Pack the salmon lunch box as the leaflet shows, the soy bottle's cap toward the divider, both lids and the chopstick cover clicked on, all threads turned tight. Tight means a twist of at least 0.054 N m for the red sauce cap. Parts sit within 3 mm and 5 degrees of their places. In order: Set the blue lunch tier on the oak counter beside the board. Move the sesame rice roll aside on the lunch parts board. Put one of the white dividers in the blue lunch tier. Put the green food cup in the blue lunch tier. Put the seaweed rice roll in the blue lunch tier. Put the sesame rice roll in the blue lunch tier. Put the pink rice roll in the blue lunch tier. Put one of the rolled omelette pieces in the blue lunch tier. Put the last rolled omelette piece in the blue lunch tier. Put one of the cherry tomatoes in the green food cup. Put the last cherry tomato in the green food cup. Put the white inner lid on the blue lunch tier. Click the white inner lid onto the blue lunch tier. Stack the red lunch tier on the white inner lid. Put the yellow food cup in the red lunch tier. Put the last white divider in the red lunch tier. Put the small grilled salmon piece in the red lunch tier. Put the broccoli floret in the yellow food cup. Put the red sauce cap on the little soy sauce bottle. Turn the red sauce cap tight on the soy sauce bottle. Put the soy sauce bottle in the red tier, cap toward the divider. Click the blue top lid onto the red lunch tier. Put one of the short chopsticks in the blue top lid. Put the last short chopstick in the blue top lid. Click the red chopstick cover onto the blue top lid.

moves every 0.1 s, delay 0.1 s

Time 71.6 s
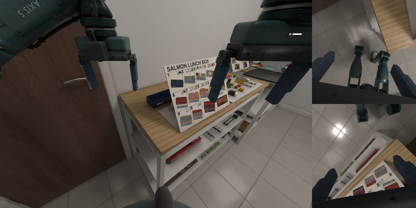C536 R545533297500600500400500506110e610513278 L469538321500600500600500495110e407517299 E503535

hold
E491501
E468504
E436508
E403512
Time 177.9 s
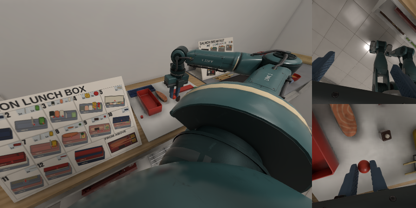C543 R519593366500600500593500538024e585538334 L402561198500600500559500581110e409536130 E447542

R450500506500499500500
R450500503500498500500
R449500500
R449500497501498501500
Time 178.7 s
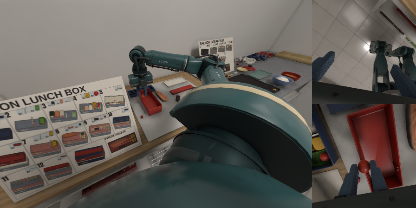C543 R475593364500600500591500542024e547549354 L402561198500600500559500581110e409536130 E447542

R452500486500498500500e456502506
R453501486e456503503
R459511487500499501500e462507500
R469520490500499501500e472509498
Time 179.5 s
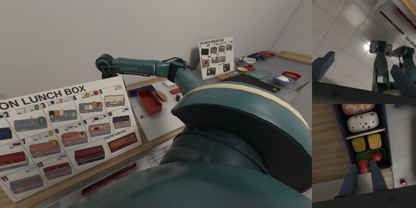C543 R449598356500600500589500545024e524551355 L402561198500600500559500581110e409536130 E447542

hold
hold
R501506499
R502513499
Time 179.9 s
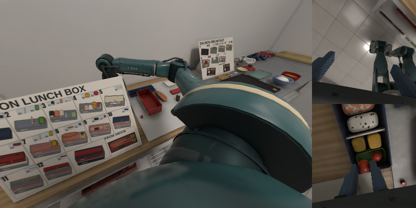C543 R449599356500600500589500545024e524551355 L402561198500600500559500581110e409536130 E447542

R502517499500499500500
R501516500
R500513500
R499508500
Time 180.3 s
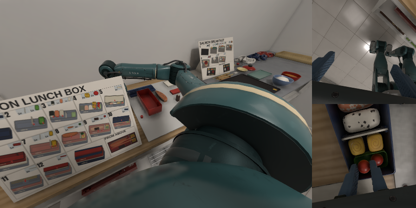C543 R449606356500600500589500546024e525554354 L402561198500600500559500581110e409536130 E447542

hold
R500501500500500500503
hold
hold
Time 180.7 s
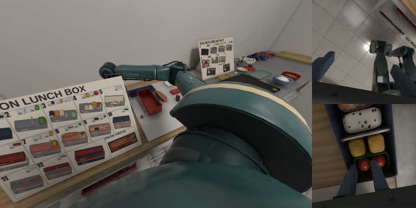C543 R449607356500600500589500546026e525554354 L402561198500600500559500581110e409536130 E447542

hold
R501489500
R501476500
R500465500
R499463500
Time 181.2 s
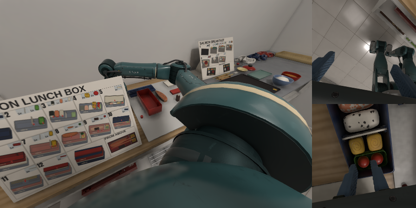C543 R449600356500600500589500546027e525551355 L402561198500600500559500581110e408536130 E447542

R499476500
R500492500
hold
hold
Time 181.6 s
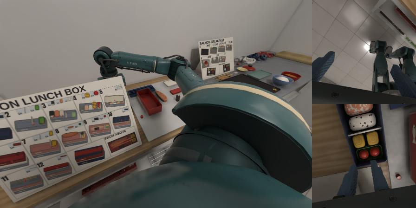C543 R449591356500600500589500546027e524549355 L402561198500600500559500581110e409536130 E447542

B499498501
B496493504
B492485507
B488478511
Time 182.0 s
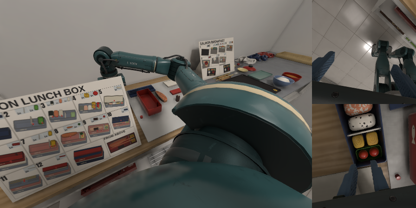C543 R449592356500600500589500546027e524549355 L402561198501600500559500581110e409536131 E447542

B485472514
B484469515
B483468515
B483469515
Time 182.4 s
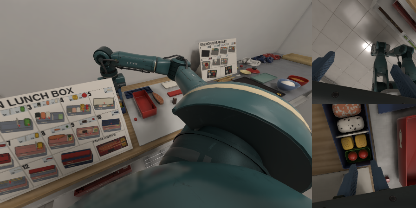C543 R449592356500600500589500546027e524549355 L402561198500600500559500581110e409536130 E447542

B485472514
B488477512
B491484509
B495491505
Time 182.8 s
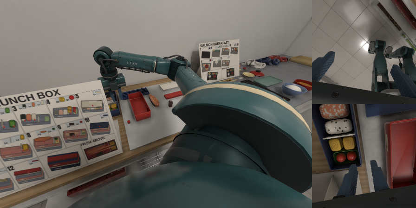C543 R449592356500600500589500546027e524549355 L402561198500600500559500581110e408536130 E447542

hold
hold
hold
hold
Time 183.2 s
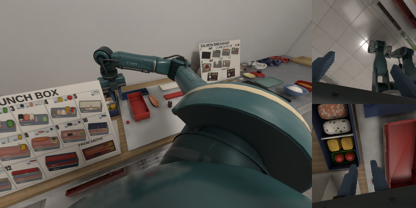C543 R449592356500600500589500546027e524549355 L402561198500600500559500581110e409536130 E447542

hold
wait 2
R518502515500489500540
R536503531500479500540
R544504537500475500540
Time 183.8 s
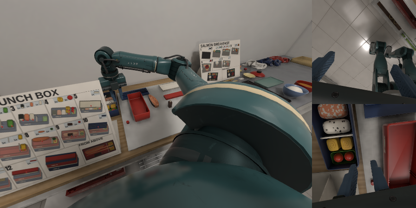C543 R455592360500600500584500555031e531549355 L402561198501600500559500581110e409536131 E447542

R543504537500475500540
R542504537500475500540
R542504536500475500540
R542504536501474500535
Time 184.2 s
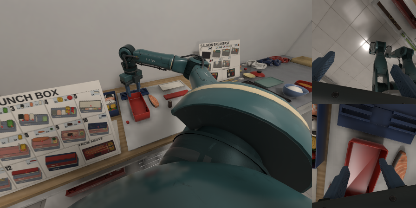C543 R473594377500600500558500582067e546548354 L402561198500600500559500581110e409536130 E447542

R542504536501474500500
R542504537501475500500
R542504537500475500500
R542504536500474500500
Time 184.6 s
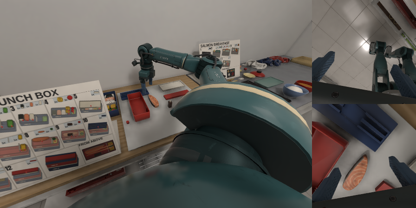C543 R491596393499600500523500597098e555547351 L402561198500600500559500581110e409536130 E447542

R542504536501474500500
R542505536501475500500
R542506536501475500500
R538512533501477500500
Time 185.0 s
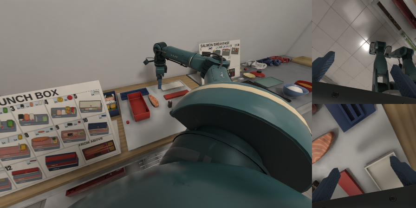C543 R510598408499600500486500599098e558546350 L402561198500600500559500581110e409536130 E447542

R531516527501481499500
R518512516501488499500
hold
hold
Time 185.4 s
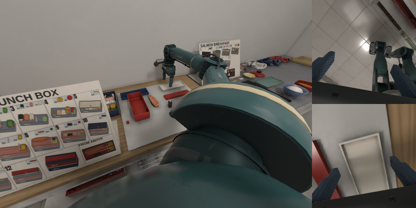C543 R521603418499600500463499593098e556547351 L402561198500600500559500581110e409536130 E447542

hold
R509504504
R518508507
R521510508
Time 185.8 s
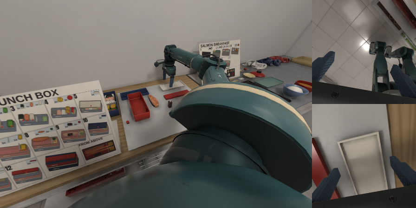C543 R523604419500600501463499593098e557548351 L402561198500600500559500581110e409536130 E447542

R519510508500499500500
R513513505
R506514502
R502509501
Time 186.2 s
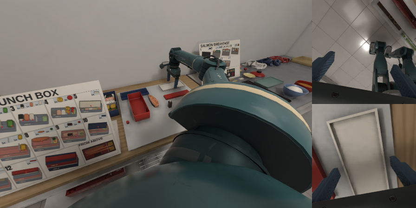C543 R530609422500600500462499593098e556549351 L402561198500600500559500581110e409536130 E447542

hold
hold
R499500500500500500460
R499500500500500500460
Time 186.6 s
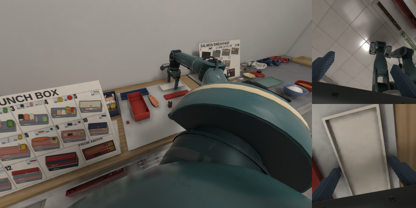C543 R530610422500600501462499593097e556549351 L402561198500600500559500581110e409536130 E447542

R500500500500500500460
R500500500500500500460
R500500500500500500490
R500500500500500500490
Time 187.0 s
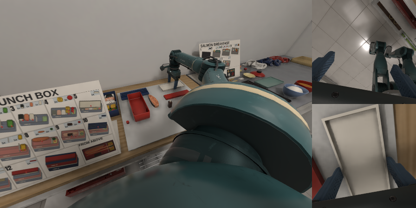C543 R530610422500600500462500593084e556549351 L402561198500600500559500581110e409536130 E447542

R500500500500500500490
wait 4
R500494500
R500485500
R496469498500498500500
R490458494500495500500
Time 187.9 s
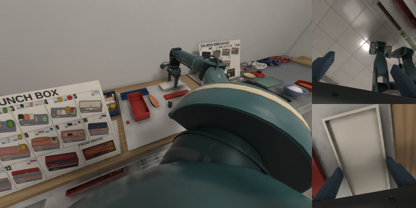C543 R529604421500600500461499592084e557548351 L402561198500600500559500581110e408536130 E447542

R478460487500489500500
R467470481500483500500
R458484477500479500500e499494502
R454494475500477500500
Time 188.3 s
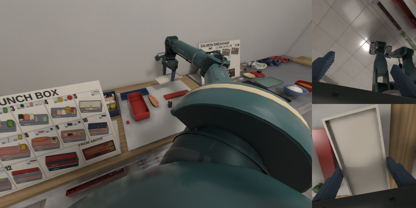C543 R516590414500600501441499581084e557544351 L402561198500600500559500581110e408536130 E447542

R453497474499476500500
R454498474499477500500
R453499474500477500500
R453499474500476500500
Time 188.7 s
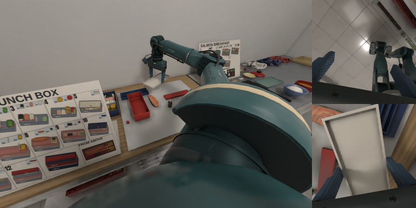C543 R496589403500600501417500555084e552545353 L402561198500600500559500581110e408536130 E447542

R453498474499476501500
R454498474499477501500
R454498474500477500500
R453498474500476500500
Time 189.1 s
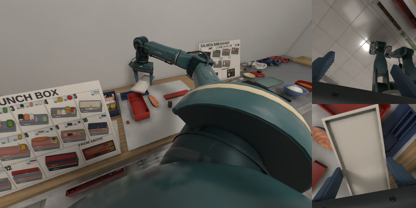C543 R476589391500600500403500523084e541546355 L402561198500600500559500581110e408536130 E447542

R453498474500476500500
R454499475500477500500
R454499475500477500500
R454500475500477501500
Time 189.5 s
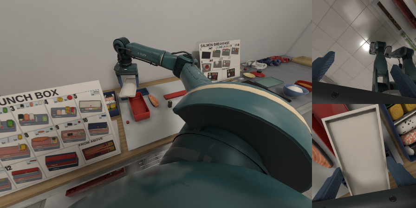C543 R456588380500600500401500487084e526546355 L402561198500600500559500581110e408536130 E447542

R460508478500480501500
R468515482500484500500
R482512490500490500500
R494504496
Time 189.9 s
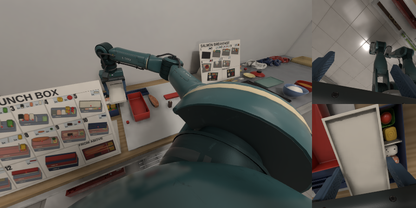C543 R442592372500600500407500463084e515548354 L402561198500600500559500581110e409536130 E447542

hold
hold
hold
hold
R489503496500500498500
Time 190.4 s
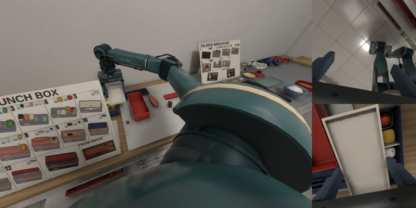C543 R442592372499600500407499463084e515548354 L402561198500600500559500581110e409536130 E447542

R478506491500500496500
R473508488500500495500
R476508490500500496500
R485510494
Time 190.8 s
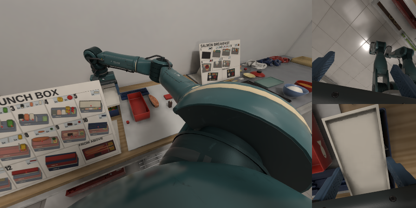C543 R432596368506600499407505463084e502548350 L402561198500600500559500581110e409536130 E447542

R494511498
R499509500
R501506500
R501504500
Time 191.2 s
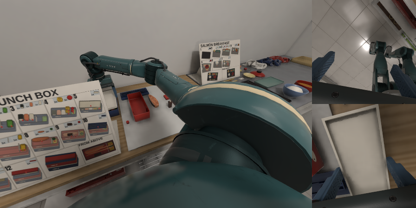C543 R431600367506600499407505463084e500550349 L402561198500600500559500581110e409536130 E447542

hold
R499500502
R498500503
hold
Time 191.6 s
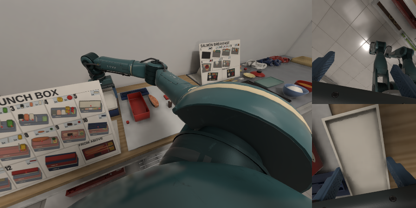C543 R430600368506600499407505463084e500550349 L402561198500600500559500581110e408536130 E447542

R500501501501500500500
R500502501502500501500
hold
R499501500
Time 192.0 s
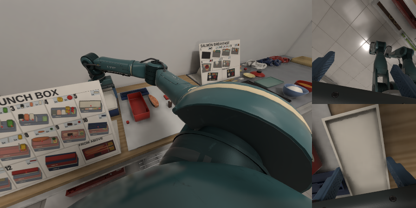C543 R430601368505600501407505463084e500550349 L402561198500600500559500581110e408536131 E447542

R497501499
R497501499500500501500
R499502500500500502500
R500502500499500503500
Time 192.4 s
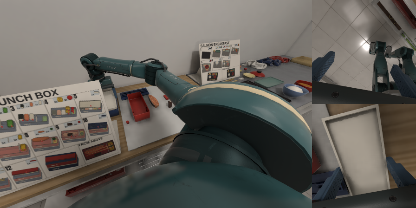C543 R430601368504600501407503463084e501550349 L402561198500600500559500581110e408536130 E447542

R500502500499500504500
R500502500
R500503500499500501500
R500504500
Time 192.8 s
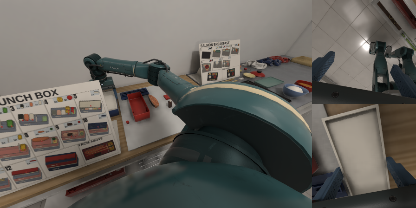C543 R430601368500600499407500463084e503551350 L402561198500600500559500581110e408536130 E447542

R500505500
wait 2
R500503501
R500501501500500500514
R500500501500500500507
hold
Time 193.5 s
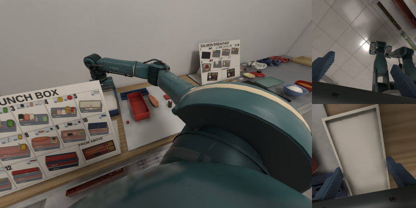C543 R430602368500600500407500463090e503551350 L402561198500600500559500581110e408536130 E447542

hold
hold
R500496500
R500492500
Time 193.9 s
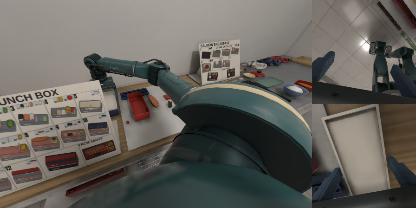C543 R430601368500600499407500463091e503551350 L402561198500600500559500581110e409536130 E447542

R500493500
R500497500
hold
R500500500500500500480
